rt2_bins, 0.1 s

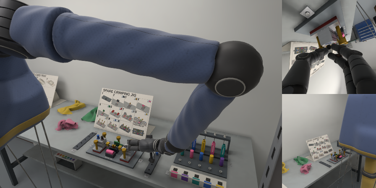R 450 -374 902, 26 88 -40, -84 42 36, 1, tips 0 -13 176, 15 15 178, -15 7 176. Base. Camera -276 -783 1543, 83 40 -38, 42 -91 -3

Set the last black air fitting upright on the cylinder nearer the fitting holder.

0 128 129 131 126 129 131 255 128 128 128 128 128 128 128 128 128 128 128 128
